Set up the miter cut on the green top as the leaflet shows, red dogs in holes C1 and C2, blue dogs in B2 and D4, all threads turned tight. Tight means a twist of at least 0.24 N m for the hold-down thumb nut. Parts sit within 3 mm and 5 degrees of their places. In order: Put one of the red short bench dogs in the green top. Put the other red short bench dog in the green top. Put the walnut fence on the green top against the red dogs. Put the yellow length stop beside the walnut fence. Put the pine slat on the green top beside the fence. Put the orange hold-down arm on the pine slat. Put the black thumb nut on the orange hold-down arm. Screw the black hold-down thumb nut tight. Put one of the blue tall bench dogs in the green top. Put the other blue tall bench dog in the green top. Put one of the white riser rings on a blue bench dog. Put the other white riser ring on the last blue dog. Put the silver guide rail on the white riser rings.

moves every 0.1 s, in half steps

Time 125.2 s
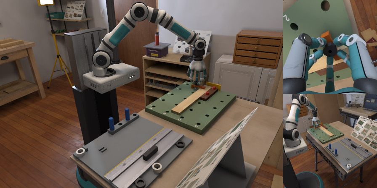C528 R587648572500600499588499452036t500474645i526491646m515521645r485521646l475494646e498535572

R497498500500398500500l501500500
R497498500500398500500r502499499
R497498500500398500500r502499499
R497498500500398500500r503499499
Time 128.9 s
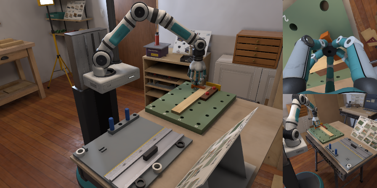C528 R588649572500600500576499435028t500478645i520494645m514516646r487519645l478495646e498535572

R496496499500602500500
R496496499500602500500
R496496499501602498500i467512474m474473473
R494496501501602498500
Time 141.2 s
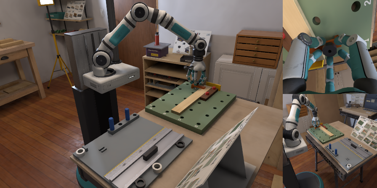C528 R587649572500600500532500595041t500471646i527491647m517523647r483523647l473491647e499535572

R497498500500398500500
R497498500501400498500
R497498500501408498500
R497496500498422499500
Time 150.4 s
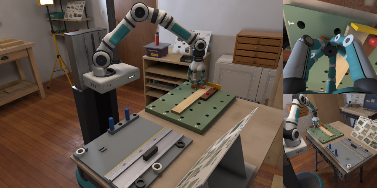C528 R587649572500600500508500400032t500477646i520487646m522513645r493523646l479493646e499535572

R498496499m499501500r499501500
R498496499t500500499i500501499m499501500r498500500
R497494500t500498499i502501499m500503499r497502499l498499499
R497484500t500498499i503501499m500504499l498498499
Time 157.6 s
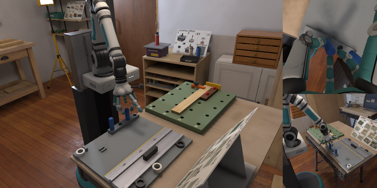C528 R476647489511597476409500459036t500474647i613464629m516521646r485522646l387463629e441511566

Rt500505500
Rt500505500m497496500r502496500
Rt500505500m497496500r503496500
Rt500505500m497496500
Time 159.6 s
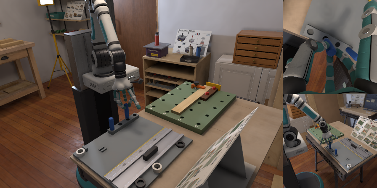C528 R476640489511597476409500459017t500485646i597468642m510515647r491513646l401468640e438511573

Ri502499498l503501502
R503492502500498500500t500527481i502499499m485476482l503501502
R513478506500496500500i499500501
R533476513498494499500
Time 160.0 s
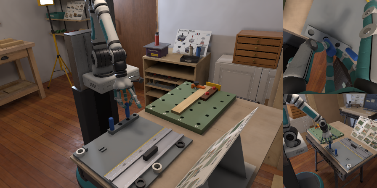C528 R478638490511597476409500458017t500485646i598468641m510515647r491513646l404469642e437511574

R555484524497490498500i501500499
R575492531492484494500
R593496538489478488500
R605496545487474484500
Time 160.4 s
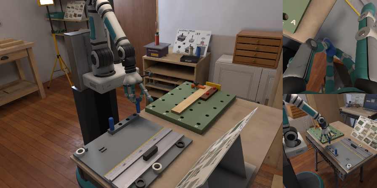C528 R494636496518595473415501448017t500485646i595469643m510515647r491513646l404469643e436511576

R611496547487472482500
R611498550486468479500
R611498553488466480500
R612496556490466484500
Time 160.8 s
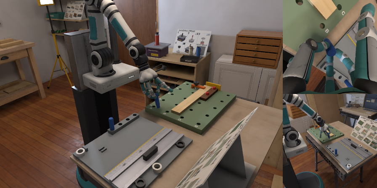C528 R518635507536588469429505430017t500485646i594470644m510515647r491513646l404469643e437511573

R611496560492464491500
R609496566495464496500
R606494572500464500500
R601494578501466506500
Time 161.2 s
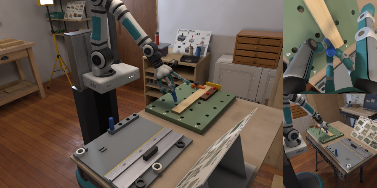C528 R540635519545586475447503415017t500485646i594470644m510515647r491513646l404469643e446512568

R596494582503466512500
R592494586505466519500
R589494591507468523500
R584494590506472525500
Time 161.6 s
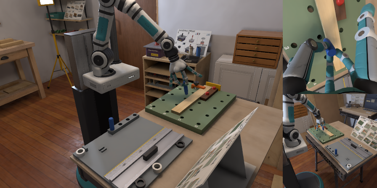C528 R563634540537592489472500404017t500485646i594470644m510515647r491513646l405469643e461514567

R578494585505476522500t500526482m486475482r515481484
R565504572503482515500
R548518556503486510500
R528528535502490504500
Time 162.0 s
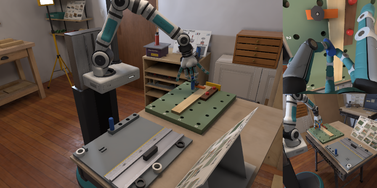C528 R577636556525597495486499401017t500485646i594470644m510514647r491513646l405469643e476520568

R510530516
R500522503501496498500
R497508500
R497500500
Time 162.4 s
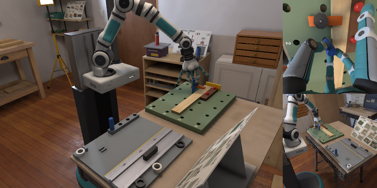C528 R579641558525597497489499401017t500485646i594470644m510514647r491513646l405469643e480522568

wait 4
R496496499
hold
hold
hold
R496502499
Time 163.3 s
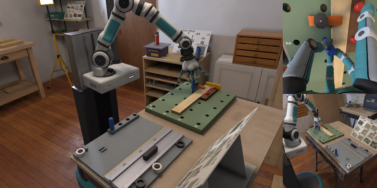C528 R579641558525597497489499401017t500485646i594470644m510514647r491513646l405469643e480522568

R493506499
R494510501
R497510500
R497514500
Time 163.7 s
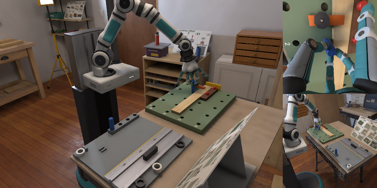C528 R579643558525597497489499401017t500485646i594470644m510514647r491513646l405469643e481522568

R496518499
R497518500
R498512499
hold
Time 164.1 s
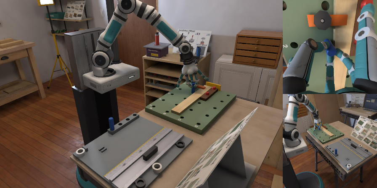C528 R579647558525597497489499401017t500485646i594470644m510514647r491513646l405469643e483524568

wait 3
R497498500
Rt501514492i503499498m492486492r507489493
R497500500t500501500i501500500m500499500r500499500
Rt500499500m500501500r500501500
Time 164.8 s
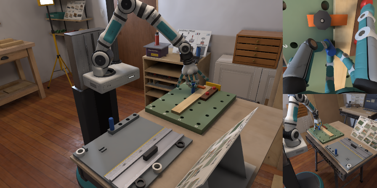C528 R579647558526597497489499401019t500483647i594470644m511515647r490514646l405469643e483524568

R497498500m500501500r500501500
R497498500t500500499m500500499r500501499
R497496500t500499499m501500499r499501499l499500499
R497488500t500494499i505498497m503503499r497504499l495498497
R497472500t500491499i510496493m505506499r495507500l490497493
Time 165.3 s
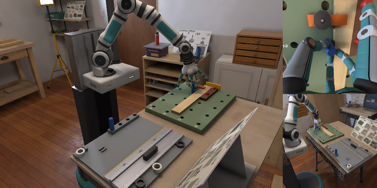C528 R579647558525597497489499401023t500481646i595469643m512517647r489516645l403469642e482523568

R496454499498502499500t500493500i512496491m504505500r496505501l490496493
R492438497500506497500i507498495m502502500l494498495
R482428483501510493500i508497493l495498496
R467420464498514486500t500500501
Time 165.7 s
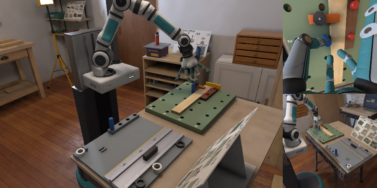C528 R577634556528596495485500401036t500474646i605466636m516521646r485521646l396466637e474519569

R448426440497518478500i507498494l496499497
R430440421496522469500i506498494l496499497
R418462407495524465500i504499496l496499496
R414482403492526465500i503499497
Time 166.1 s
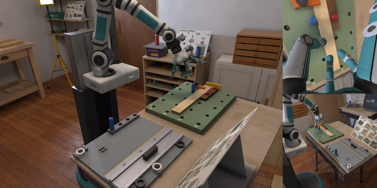C528 R564621540547588487470502405035t500474647i610464632m516521646r485521646l392465634e451512569

R412494402492530471500l496499496
R412498402495532481500i502499498l495498495
R409500405497532490500i504499496
R404500408500532497500
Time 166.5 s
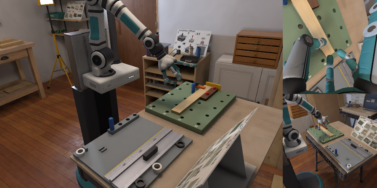C528 R548620521556579474452505412035t500474647i610464632m516521646r485521646l392465634e437511573

R397500411502534501500
R395500414500536503500l498499498
R390500420500536503500
R386498425503534502500
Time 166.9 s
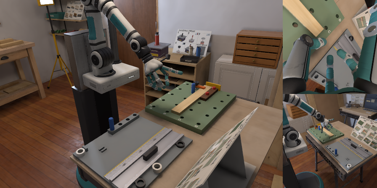C528 R526620503548579462432506427035t500474647i611464631m516521646r485521646l392464633e431512579

R382498429502534504500
R380500435502534507500l496499496
R379500440507534511500
R378500441513534516500
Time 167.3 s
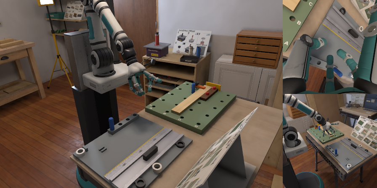C528 R498620487533582453414506449035t500474647i611464631m516521646r485521646l392464633e429513586

R378500441518534519500
R380500443522532520500
R383506445525528517500
R390520448521524512500
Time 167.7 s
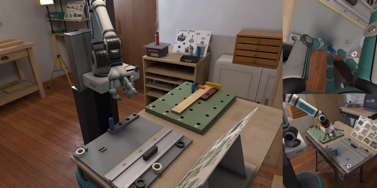C528 R472621475513591462405501470035t500474647i611464631m516521646r485521646l392465633e435512582

R410538459515520507500
R440554473509514505500
R468556485505510504500
R487548494
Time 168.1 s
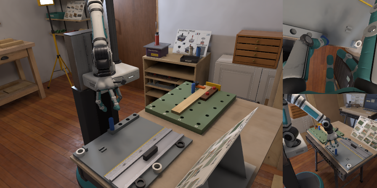C528 R458632469507595468402501481035t500474647i611464631m516521646r485521646l392465633e438511569

R496530499
R500512500
hold
hold
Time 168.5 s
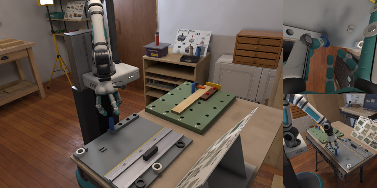C528 R457636469506595468402500482035t500474647i611464631m516521646r485521646l392465633e439511566

hold
hold
hold
R500500500
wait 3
R499516502
R502532501
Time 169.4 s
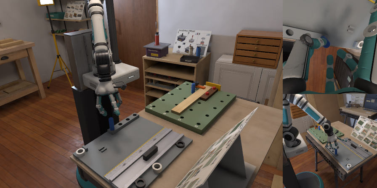C528 R458636469506595468402500482035t500474647i611464631m516521646r485521646l392465633e439512565

R502540501
R500538500
R497532500
R497522500
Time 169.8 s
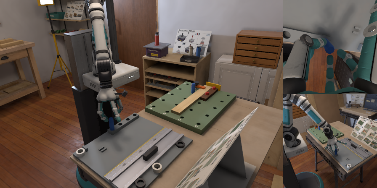C528 R458645469506595468402500482035t500474647i611464631m516521646r485521646l392465633e441512558

R499512502
hold
hold
hold
Rt500504500i502499498m498498501r501498501l495499496
